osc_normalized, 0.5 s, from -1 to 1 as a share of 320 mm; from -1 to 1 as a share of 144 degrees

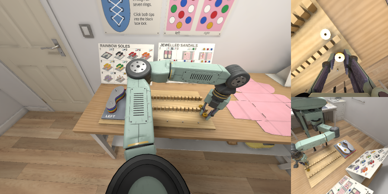R 571 -315 44, 0 0 -100, -63 -78 0, 25. Base. Head 3 45. Camera 238 4 496, 71 4 -71, 5 -100 0

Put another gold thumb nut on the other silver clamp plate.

[0.008, 0.174, 0.233, -0.001, -0.002, 0.130, 1.00, 0.000, 0.000, 0.000, 0.000, 0.000]
